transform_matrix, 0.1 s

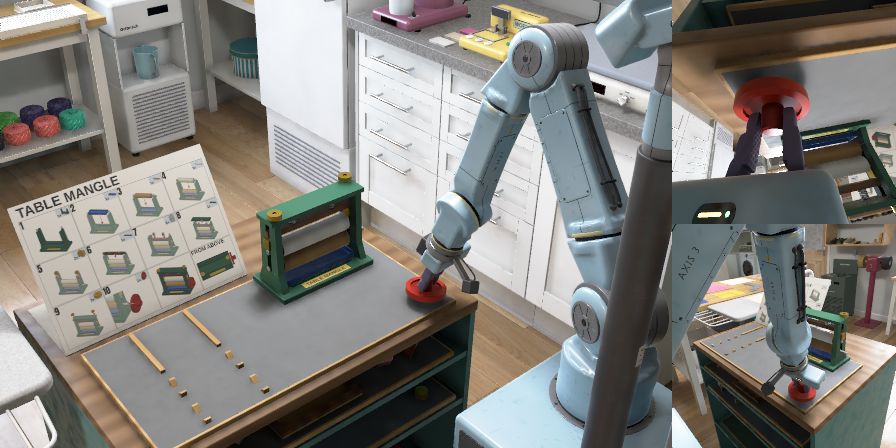R 463 17 57, 31 16 -94, -18 98 11, 23. Base. Camera -486 949 1005, 68 -51 -52, -61 -79 -2
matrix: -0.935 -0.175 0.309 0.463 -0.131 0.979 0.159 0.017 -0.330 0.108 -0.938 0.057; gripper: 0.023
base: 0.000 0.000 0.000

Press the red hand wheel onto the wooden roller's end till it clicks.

matrix: -0.956 -0.065 0.286 0.477 0.005 0.971 0.237 0.007 -0.293 0.228 -0.928 0.063; gripper: 0.000
